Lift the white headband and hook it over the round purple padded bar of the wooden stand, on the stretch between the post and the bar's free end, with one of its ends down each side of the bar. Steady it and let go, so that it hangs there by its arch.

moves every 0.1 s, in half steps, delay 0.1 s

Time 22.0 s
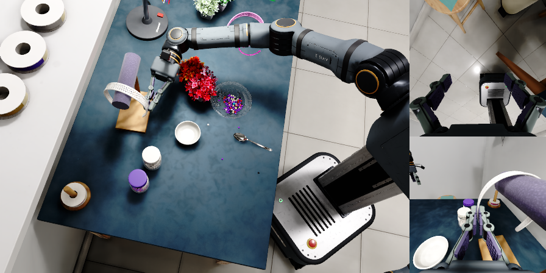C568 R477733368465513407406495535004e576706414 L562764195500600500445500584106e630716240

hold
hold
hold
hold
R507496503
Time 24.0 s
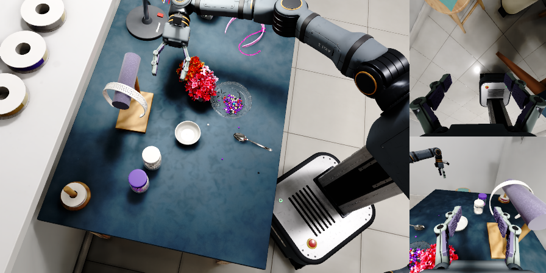C568 R491723389484523404401496515070e576692420 L562764195500600500445500584106e630716240

hold
hold
hold
hold
hold
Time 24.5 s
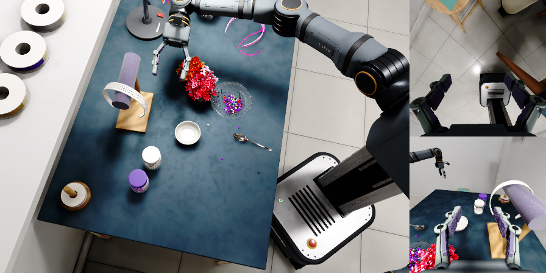C568 R491723389484523404401496515070e576692420 L562764195500600500445500584106e630716240

hold
hold
hold
hold
hold
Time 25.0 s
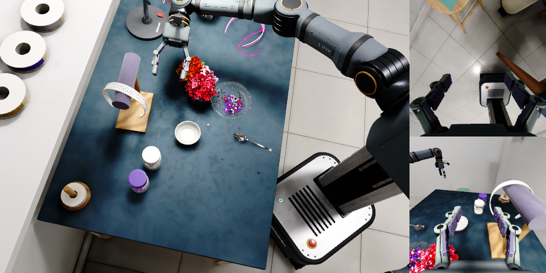C568 R491723389484523404401496515070e576692420 L562764195500600500445500584106e630716240

done
